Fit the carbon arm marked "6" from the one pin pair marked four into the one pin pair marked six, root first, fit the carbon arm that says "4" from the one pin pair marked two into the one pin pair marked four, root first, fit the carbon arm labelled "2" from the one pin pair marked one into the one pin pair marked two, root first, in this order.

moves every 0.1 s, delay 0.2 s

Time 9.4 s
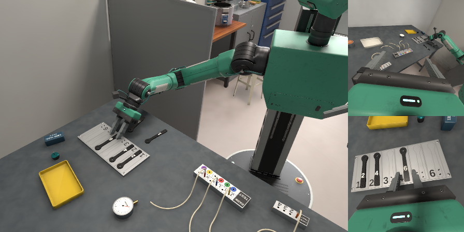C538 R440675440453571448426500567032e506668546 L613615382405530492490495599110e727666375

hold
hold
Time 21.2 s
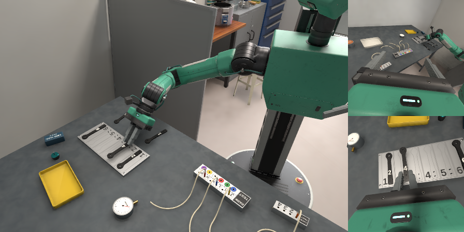C538 R454671427454572448426500567015e499663540 L613615382405530492490495599110e727666375

R471501527
R479504520
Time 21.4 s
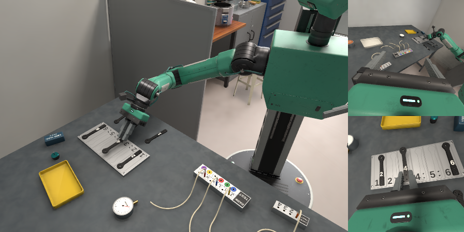C538 R447670433454572448426501567015e501664542 L613615382405530492490495599110e727666375

R490504510
R498504503
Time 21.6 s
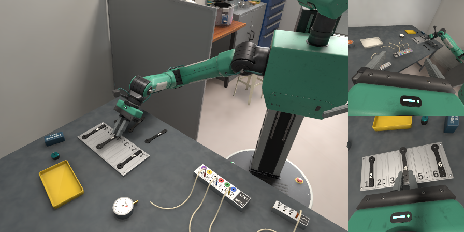C538 R441671439454572448426501567015e503666544 L613615382405530492490495599110e727666375

hold
hold
